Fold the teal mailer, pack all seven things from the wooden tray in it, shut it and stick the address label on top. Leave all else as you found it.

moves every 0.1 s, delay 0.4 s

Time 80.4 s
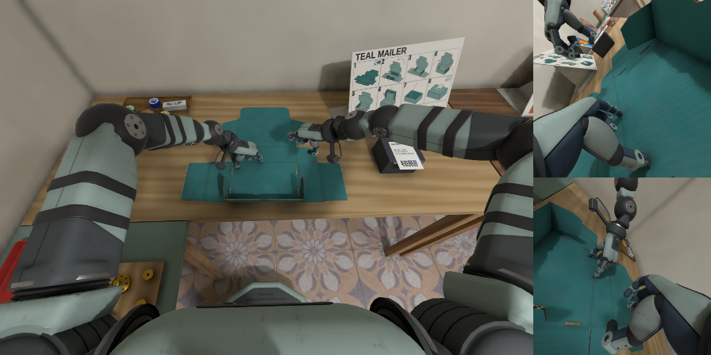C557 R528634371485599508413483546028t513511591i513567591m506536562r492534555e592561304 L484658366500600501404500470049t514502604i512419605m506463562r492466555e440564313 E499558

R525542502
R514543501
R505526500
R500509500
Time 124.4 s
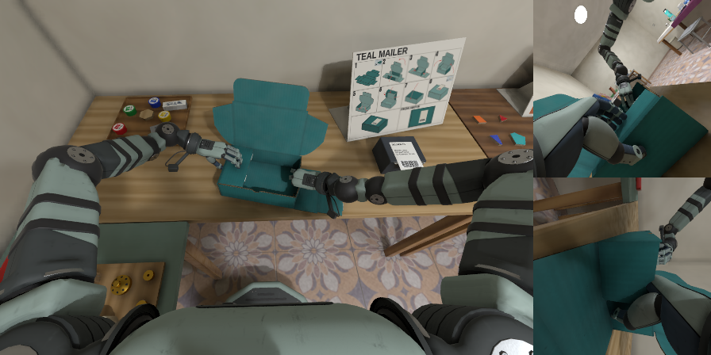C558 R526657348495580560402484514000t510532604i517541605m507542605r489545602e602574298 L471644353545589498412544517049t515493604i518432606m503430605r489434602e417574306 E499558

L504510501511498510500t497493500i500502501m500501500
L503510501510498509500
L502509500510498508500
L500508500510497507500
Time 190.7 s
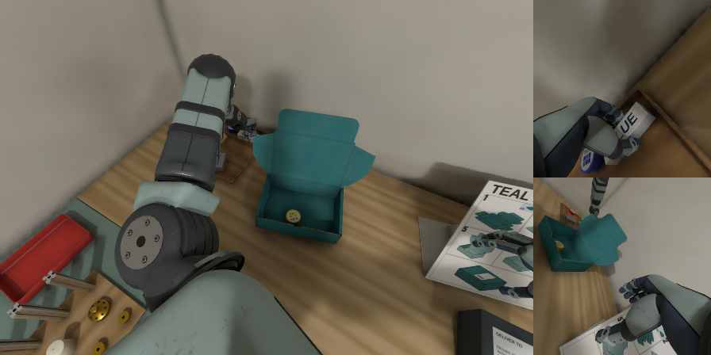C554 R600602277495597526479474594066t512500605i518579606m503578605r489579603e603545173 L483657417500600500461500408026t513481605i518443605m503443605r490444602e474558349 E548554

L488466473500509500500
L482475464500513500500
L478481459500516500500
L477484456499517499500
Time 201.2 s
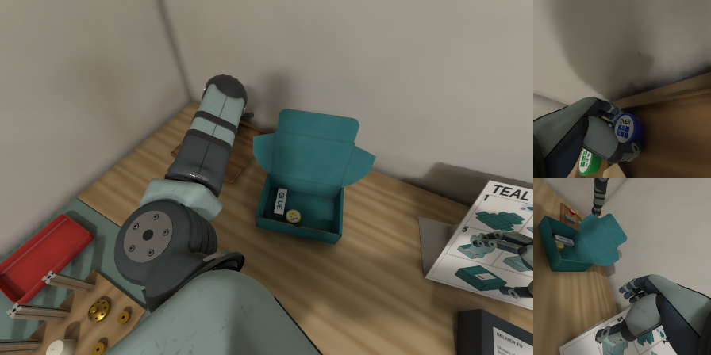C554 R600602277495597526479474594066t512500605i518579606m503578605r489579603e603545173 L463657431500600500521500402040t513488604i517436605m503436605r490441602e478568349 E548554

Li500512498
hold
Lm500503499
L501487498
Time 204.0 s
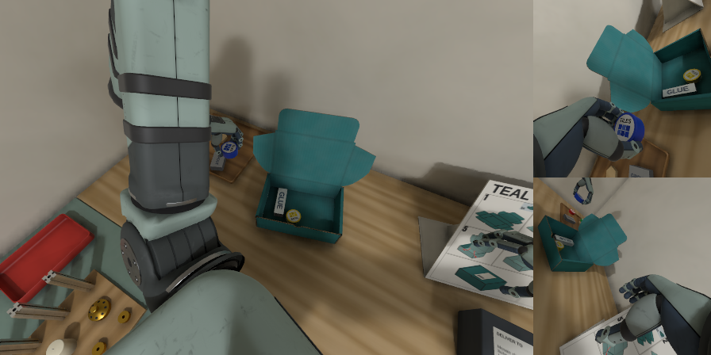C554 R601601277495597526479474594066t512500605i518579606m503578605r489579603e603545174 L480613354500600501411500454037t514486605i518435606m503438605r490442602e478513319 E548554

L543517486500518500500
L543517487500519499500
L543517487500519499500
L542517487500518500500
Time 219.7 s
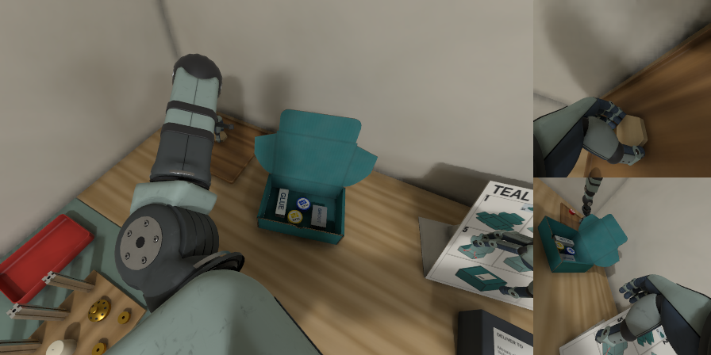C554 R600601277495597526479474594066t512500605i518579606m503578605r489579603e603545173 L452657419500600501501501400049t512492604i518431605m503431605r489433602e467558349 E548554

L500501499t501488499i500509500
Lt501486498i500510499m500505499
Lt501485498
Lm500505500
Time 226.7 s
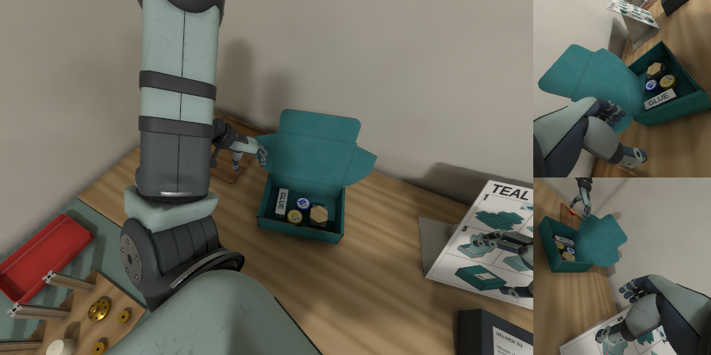C554 R600601277495597526479474594066t512500605i518579606m503578605r489579603e603545173 L479624357501600500406501466058t512496604i517426605m503425605r489424602e471520329 E548554

L462511535501487500500
L463512535500487500500
L463512535500487500500
L463512536501487501500
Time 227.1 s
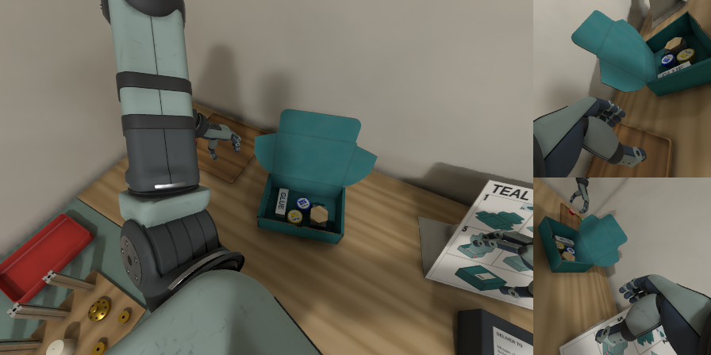C554 R601601277495597526479474594066t512500605i518579606m503578605r489579603e603545173 L463626370501600500413500451058t512496604i517426605m503425605r489425602e459526333 E548554

L464512536501487501500
L463513536501487500500
L463512536501487500500
L463512536500487500500
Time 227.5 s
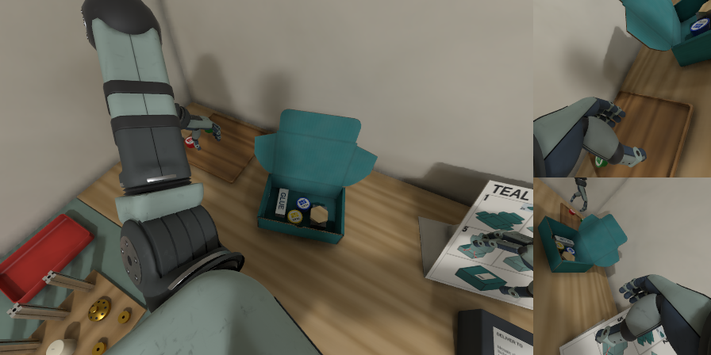C554 R601601277495597526479474594066t512500605i518579606m503578605r489579603e603545173 L447631385501600500425500434058t512496604i517426605m503425605r489425602e447536337 E548554

L466511533500488501500
L479506519501493501500
L493501506
hold
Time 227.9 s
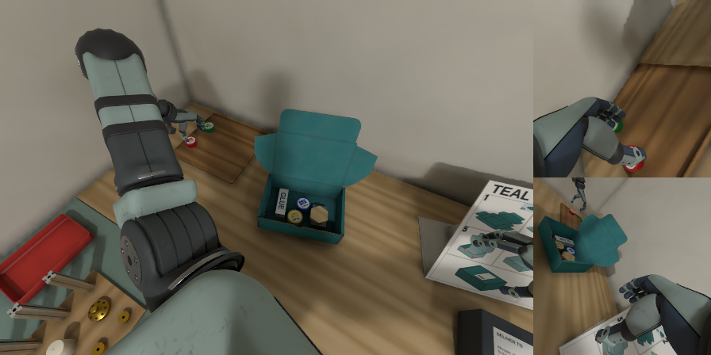C554 R601601277495597526479474594066t512500605i518579606m503578605r489579603e604545173 L429638404501600500441500419058t512496604i517426605m503425605r489425602e435550339 E548554

hold
hold
hold
hold
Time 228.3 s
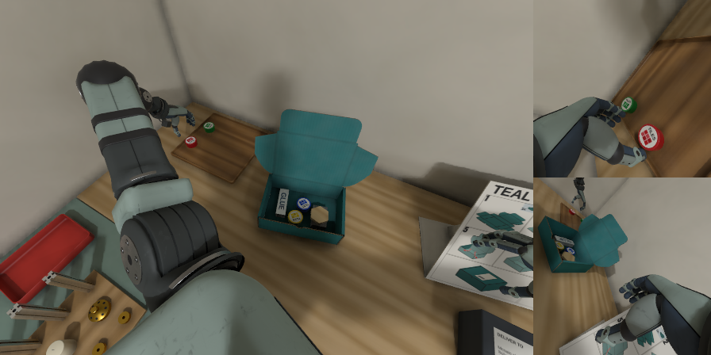C554 R601601277495597526479474594066t512500605i518579606m503578605r489579603e604545173 L423640409500600500446500416058t512496604i517426605m503425605r489425602e432556339 E548554

hold
L501498498
hold
hold
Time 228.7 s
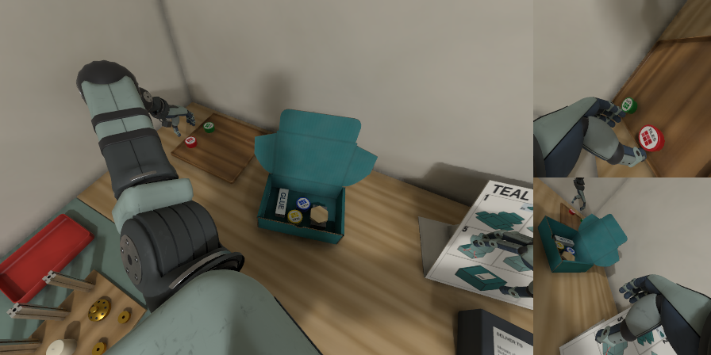C554 R601601277495597526479474594066t512500605i518579606m503578605r489579603e604545173 L423640409500600500446501416058t512496604i517426605m503425605r489425602e432556339 E548554

hold
L502519499
L505537500t500498500i500502500m500502500r500501500
L503535500t500495500i500505500m500505500r500505500
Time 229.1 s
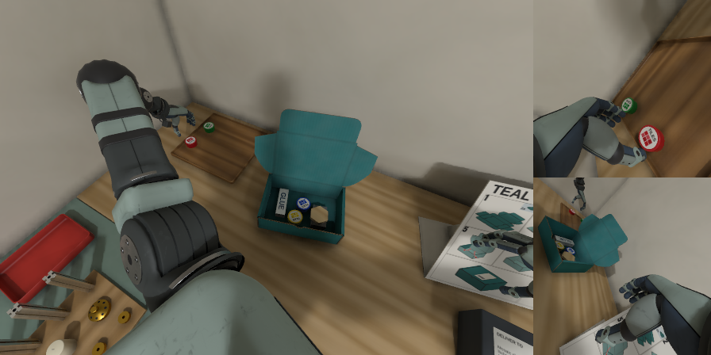C554 R601601277495597526479474594066t512500605i518579606m503578605r489579603e604545173 L423640409500600501446501416058t512496604i517426605m503425605r489425602e432555339 E548554

L501523500t500491500i500508500m500508500r500508500
L500512498t500489500i500510500m500510500r500510500
L500504498t500499500i500501500m500502500r500506500
Lt501496500i500502500m500500499r500504500
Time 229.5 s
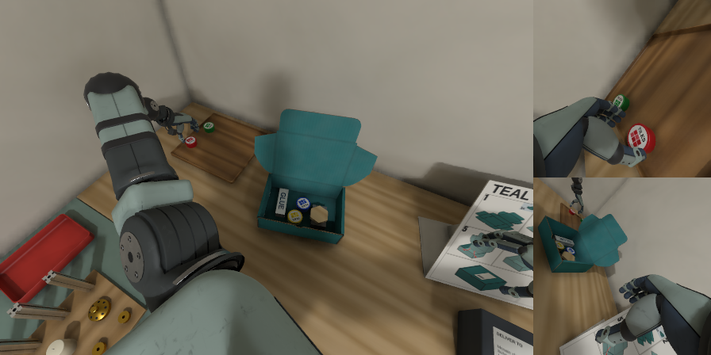C554 R601601277495597526479474594066t512500605i518579606m503578605r489579603e604545173 L425653410500600500446500416052t512493604i517429605m503429605r489428602e430563339 E548554

L500500498t501490498i500505499m500501499
L500501498t501486498i500507499m500503499
L500501499i500507499
Lt501486498i500510499m500506499r500503500
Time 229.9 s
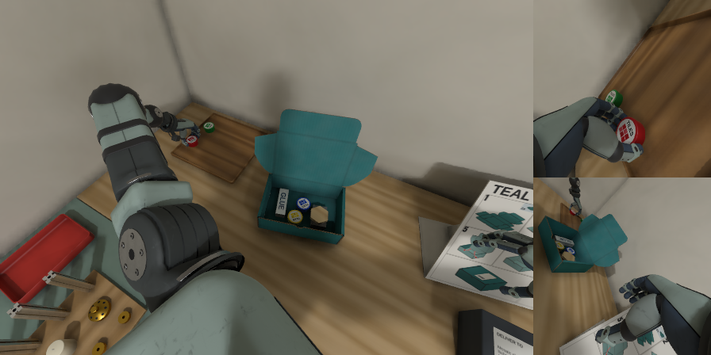C554 R601601277495597526479474594066t512500605i518579606m503578605r489579603e604545173 L425655410500600500446501416043t512488605i517433605m503433605r489436602e429566339 E548554

L500500499500499500500
hold
hold
L501478497500501500500
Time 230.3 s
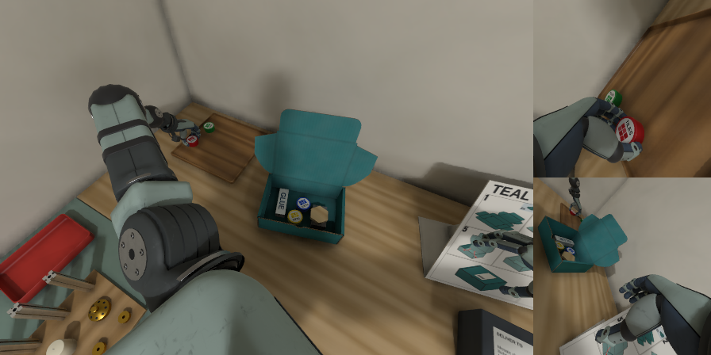C554 R601601277495597526479474594066t512500605i518579606m503578605r489579603e604545174 L425655410500600501446501416040t513487604i518434605m503434605r489438602e429567339 E548554

L504458494500502500500
L513459485501505500500
L522473473500509500500
L530485464500513500500e520469499
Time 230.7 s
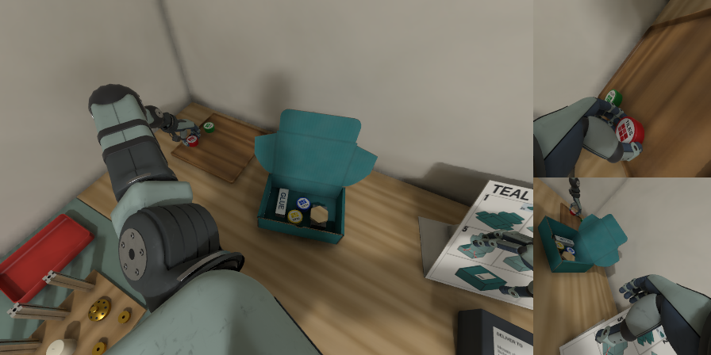C554 R601601277495597525479474594066t512500605i518579606m503578605r489579603e604545173 L426649409500600500445500416040t513487604i518435605m503434605r489440602e431564339 E548554

L535492460500515500500e521472498
L536495458499515500500
L537495458499516499500
L537495458500516499500
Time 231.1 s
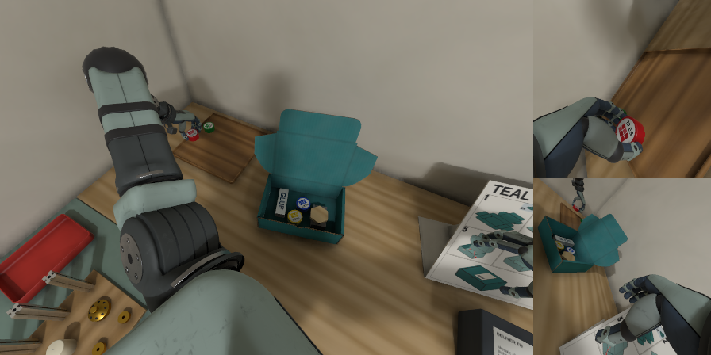C554 R601602277495597526479474594066t512500605i518579606m503578605r489579603e603545173 L434640399500600501436501424040t513487604i518435605m503434605r489440602e439547340 E548554

L538495456500516500500
L537494457500516500500
L537494457499516499500
L537495457499516500500
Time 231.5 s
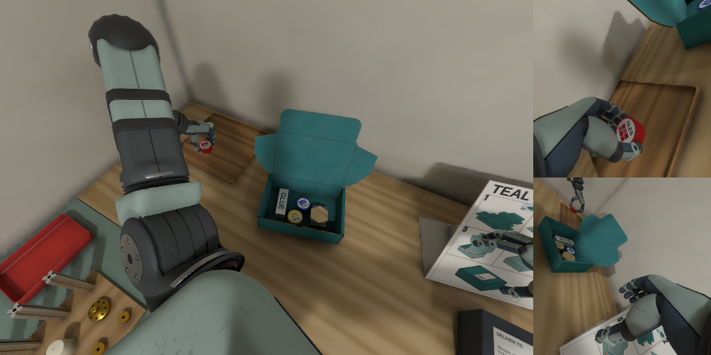C554 R601601277495597526479474594066t512500605i518579606m503578605r489579603e604545173 L450638381500600501420501441040t513487604i518435605m503434605r489440602e449538339 E548554

L537496457500516500500
L537496458500515500500
L537495458499515499500
L538495461499515500500
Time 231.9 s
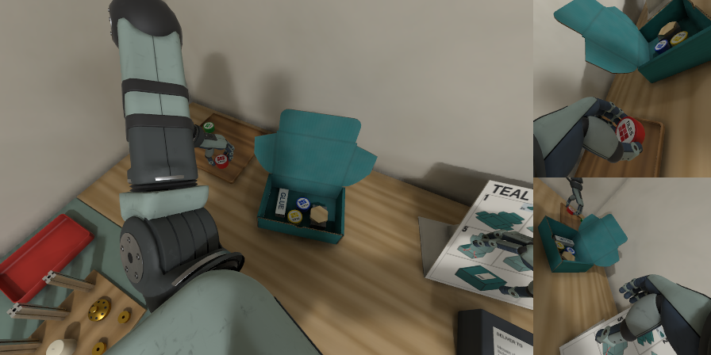C554 R601601277495597526479474594066t512500605i518579606m503578605r489579603e603545173 L469636361500600501407500464040t513487604i518435605m503434605r489440602e461531337 E548554

L540495465500516500500
L542495469500515500500
L545496472499515499500
L548496476499515500500
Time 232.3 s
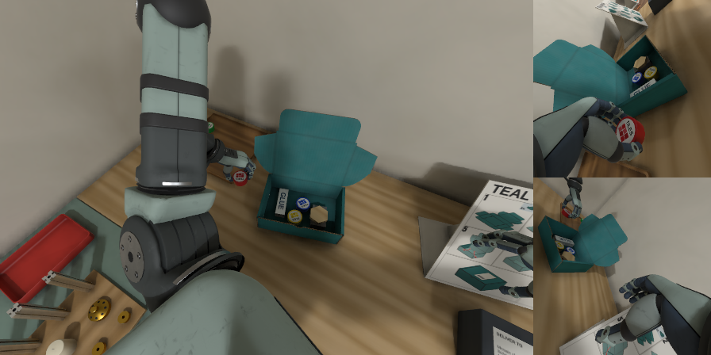C554 R601601277495597526479474594066t512500605i518579606m503578605r489579603e603545173 L486634344500600500401500487040t513487604i518435605m503434605r489440602e473527334 E548554

L549496480500514500500
L545501482500513499500
L538510485500511499500e533512491
L523527492500507500500i499509499m501504500e527527508
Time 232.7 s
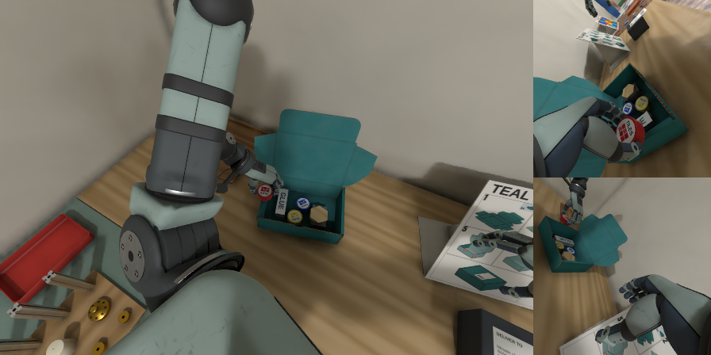C554 R600601277495597526479474594066t512500605i518579606m503578605r489579603e603545173 L504633334500600500400500507040t513487604i518435605m503434605r489440602e489524328 E548554

L509540497e516538522
L501536500500500499500e507535522
L498525500t501489499i499507499m500504499
L498511499t500496500i500502500m500501500
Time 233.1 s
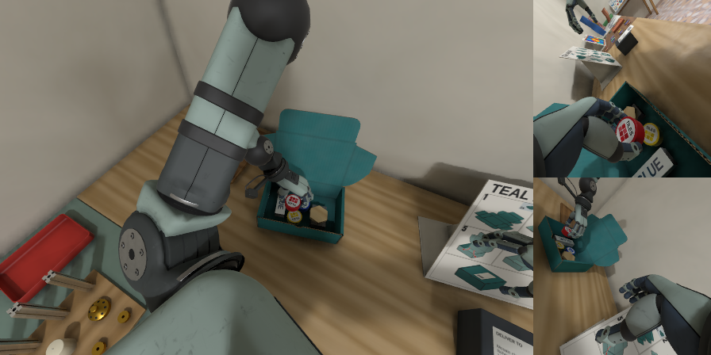C554 R600602277495596526479474594066t512500605i518579606m503578605r489579603e603545174 L520639328500600500403500523040t513487604i518435605m503434605r489440602e502529325 E548554

L499502499t500501500i501500500m500499500
Li500499500r500499500
Li500499500m500499500r500498500
Lt500501500i500499500m500499500
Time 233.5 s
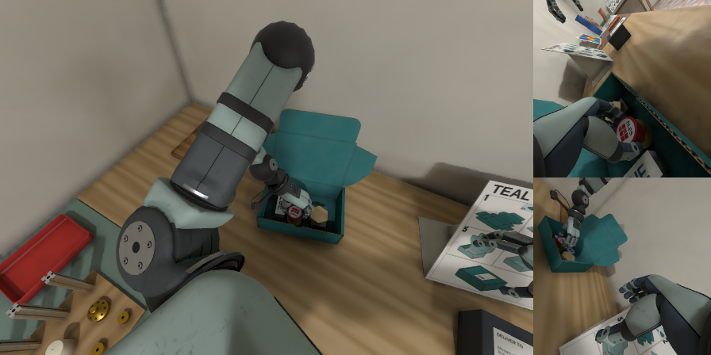C554 R600601277495597526479474594066t512500605i518579606m503578605r489579603e603545173 L521650327501600500403501523042t513488605i517434606m503434605r489440602e505540331 E548554

Lt500503500i500497500m500497500r500496500
Lt500506500i500494500m500494500r500492500
Lt500505500i500495500m500496500r500490500
Lt500503500i500498500
